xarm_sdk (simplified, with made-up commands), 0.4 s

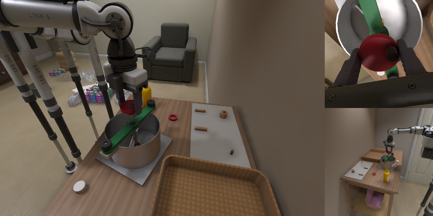R 633 -149 198, -1 0 -100, 100 -7 -1, 56. Base. Camera 901 -421 463, -40 70 -59, 87 50 0
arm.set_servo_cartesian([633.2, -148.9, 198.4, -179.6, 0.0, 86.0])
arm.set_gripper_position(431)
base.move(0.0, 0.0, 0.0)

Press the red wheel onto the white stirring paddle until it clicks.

arm.set_servo_cartesian([633.4, -148.8, 188.4, -179.6, 0.0, 86.0])
arm.set_gripper_position(353)
